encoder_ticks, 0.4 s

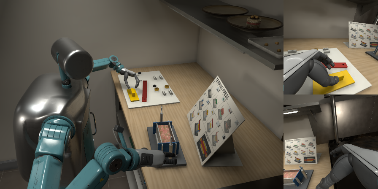R joints -4 71 44 132 92 -66 66, 420 -302 270, 20 74 -65, 97 -26 0, 96, tips 15 -12 123, 24 105 124, 6 106 125. L joints -39 66 52 73 129 -71 -21, 349 577 77, 13 -71 -69, -98 -18 -1, 34, tips 15 -22 124, 24 -71 126, 7 -72 126. Torso joints 287. Base. Camera 343 -970 893, 4 87 -50, 100 -5 0
1998,2855,2543,3547,3096,1300,2802,96,15,-12,123,24,105,124,6,106,125,1610,2794,2635,2879,3517,1244,1815,34,15,-22,124,24,-71,126,7,-72,126,287,0,0,2048

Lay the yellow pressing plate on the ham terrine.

1998,2855,2543,3547,3096,1300,2801,96,15,-12,123,24,105,124,6,106,125,1637,2782,2560,2884,3526,1286,1781,28,15,-26,124,24,-66,126,7,-68,126,287,0,0,2048
